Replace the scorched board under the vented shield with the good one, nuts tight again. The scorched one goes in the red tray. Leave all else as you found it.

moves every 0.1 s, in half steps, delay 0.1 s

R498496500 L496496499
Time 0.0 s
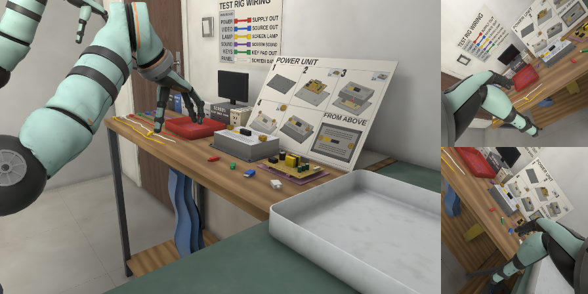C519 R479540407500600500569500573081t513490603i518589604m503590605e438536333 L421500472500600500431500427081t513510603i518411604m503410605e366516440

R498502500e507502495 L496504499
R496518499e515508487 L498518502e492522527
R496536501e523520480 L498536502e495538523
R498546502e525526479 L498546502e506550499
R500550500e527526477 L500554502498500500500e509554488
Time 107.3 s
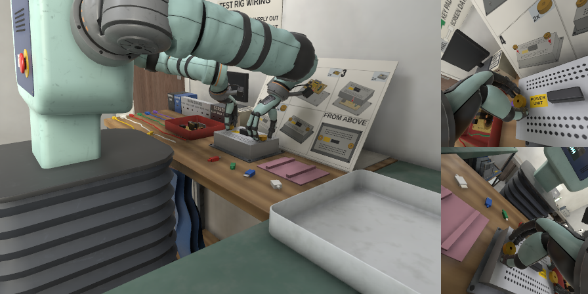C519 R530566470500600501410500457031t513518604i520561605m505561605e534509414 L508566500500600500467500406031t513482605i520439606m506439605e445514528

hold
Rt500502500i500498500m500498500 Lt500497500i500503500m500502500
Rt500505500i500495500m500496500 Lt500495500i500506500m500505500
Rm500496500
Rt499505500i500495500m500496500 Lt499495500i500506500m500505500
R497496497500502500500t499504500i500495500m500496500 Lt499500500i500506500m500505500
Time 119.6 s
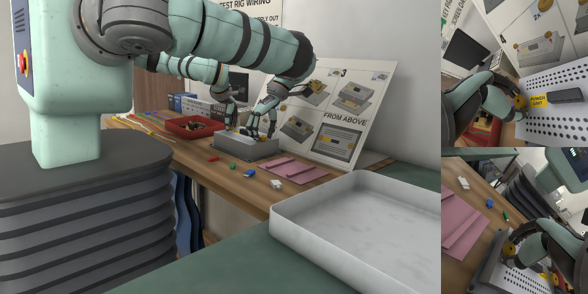C519 R531566470500600500410500457031t513517604i520561606m506561605e534508414 L508566500500600500467500406032t513483605i520439605m505439605e445515528

R498498500500502498500i500494499m500496500 Li500505500m500504500
Rt500504500i500494499m500496500 Lt500495500i500505500m500505500
Rt500504500i500494500m500496500 L496496499500502500500t500498500i500505500m500504500
R498496498500502500500t500502500i499500500m500496500 L496496499500504500500t500501500i500505500m500504500
R498496498500506500500t500501500i499499500m499500500 L498498500500506500500i500501500m500505500
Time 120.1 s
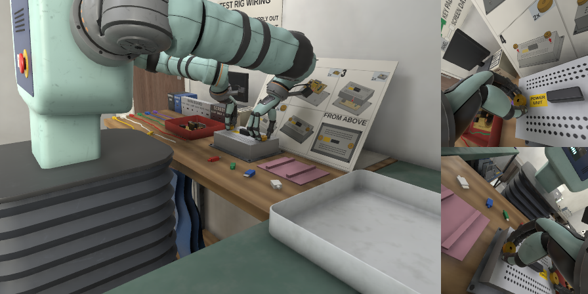C519 R531566470500600500409500458020t513522605i521554606m506556605e534508414 L508566500500600500466500406021t513478605i520445606m505445605e445515528

R498498498500512500500t501507498i499496498m499498499 L498498498500512500500t500499500i500502500m501500500
R498498498500530500500t501513496i499492498m499495498 L498496498500530500500t500491498i499505499m500502499
R498496498500552500500t501509497i499494498m500496498 L498496498498552500500t501485496i499508498m500505498
R497496497502580500500t502507498i499495499m500497499e528506435 L497498497498580500500e441502536
R497498497502602500500t502509498i499494498 L497498497500602500500i499508497
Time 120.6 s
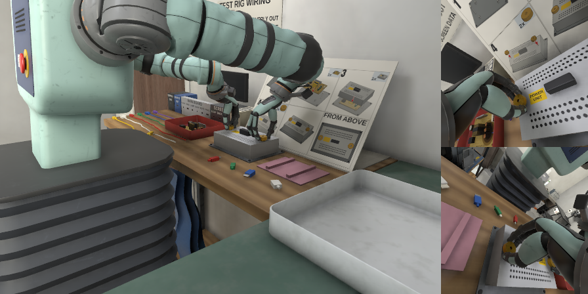C519 R531566470501600499401501488018t512524604i520554605m505554604e537509409 L508566500499600499438499421017t512476604i520446606m505447605e440517531

R498496498502612500500t503511497m500497499 L498498498500612500500t502486496i498509497m500506497
R499496496502612500500t503513497i499493498m500496499 L497498497498612500500t502485496i498510497m500507497
R499496496502610500500t503515496 L497496497496612499500t502484495i498510497
R498496498502608500500t504516495i498491497m500494498e514468435 L497498497496610499500
R498498498502604500500 L496496499498602500500m499508497
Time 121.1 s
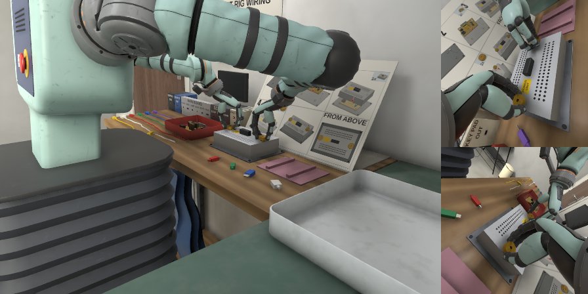C519 R531566470501600498440502580017t512525604i521554605m505554605e544509384 L508566500499600501401498515017t512475604i520446606m506446605e423510541

R497498495502598500500e506478475 L498496500498596500500
R495498495500596500500e498524483 L498498500498596500500
R497498497500602500500 L498496498498602502500
R496496499502608498500 L497496497498608502500
R498496500503612497500 L497496497498610502500
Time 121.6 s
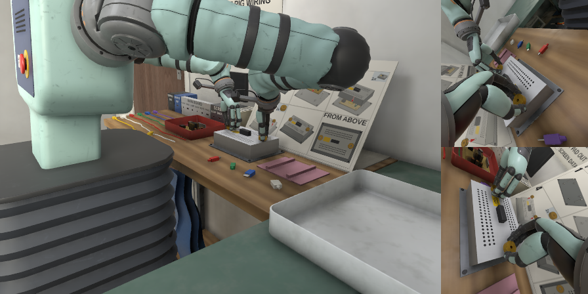C519 R531566470499600498522502598016t511526604i521555605m505555605e545508377 L508566501500600501446499584016t513475604i520445606m505447605e429509539

R498496500500608498500 L497496497500608500500
R498496500498598498500 L497496497500598500500
R498496500499586496500 L495496497502584500500
R498494500499572496500 L494496499502570500500t497485495i499512496m501505498
R498494500498556498500t507515496 L496496499502556500500
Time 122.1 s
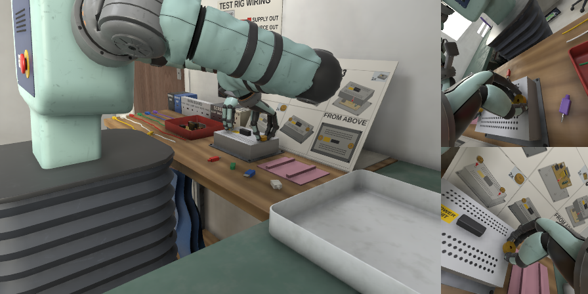C519 R530566470499600501595501533016t509525603i521553605m505554605e541516393 L508566500500600499543501590016t517476604i520446606m504449604e448510527

R498494500498544498500 L496496499504544501500
R498494500498530498500t510515495 L494496499504530501500t494484495i498510497
R498496500498514498500 L494496501502516500500
hold
Rt512516495 L496496501t492484495
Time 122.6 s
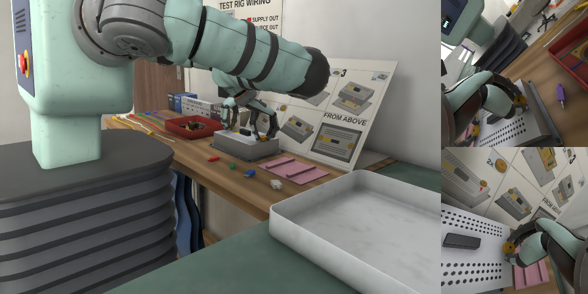C519 R531566470500600500600500504016t508525603i521553605m505553605e538515401 L508566500500600499568501573016t517476604i520447605m505448605e455509521

hold
hold
Rt506509498i498495499m500497499 Lt496491498i500504499m500504499
Rt496501500i500499500m500499500 Lt500499500i500501500m500501500
Rt494499500i500501500m500501500 Lt500501500i500499500m500499500
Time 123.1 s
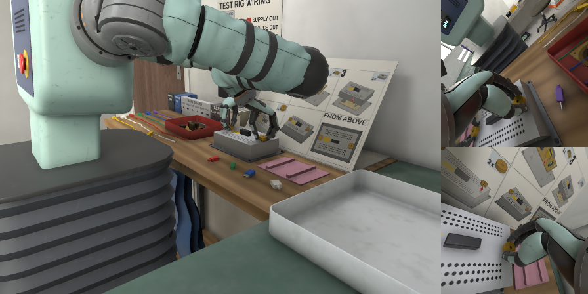C519 R530566470500600500600500504017t514524604i521553605m505554605e538515402 L508566500500600500568500574017t515476605i520447606m505447605e456509521

R498496498i500502500m500501500 Lt500502500i500498500m500499500
Rt497499499i500503500m500502500 Lt499502500i500498500m500498500
Rt499498499i500503500m500502500 Lt499503500i500498500m500497500
Rt501492500i500508500m500508500 Lt499507500i500491500m500492500
Rt503486500i500513500m500513500 Lt498512500i500487500m500487500
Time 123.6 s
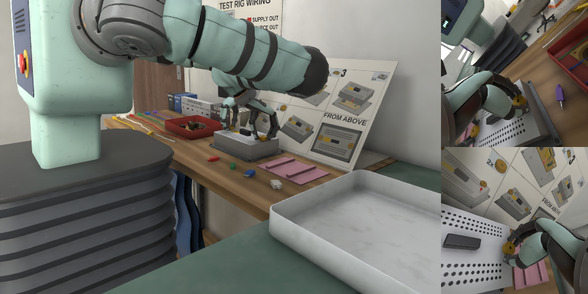C519 R531566470500600500600500504022t509521604i521556605m505556605e538515402 L508566500500600500568500573022t516479605i520445606m505444605e456509521

Rt503483501i499517500m500517500 Lt498516500i500483500m500484500
Lt498513500i500486500m500487500
Rt502493500
Rm500503500
Ri500501500 Lm500498500
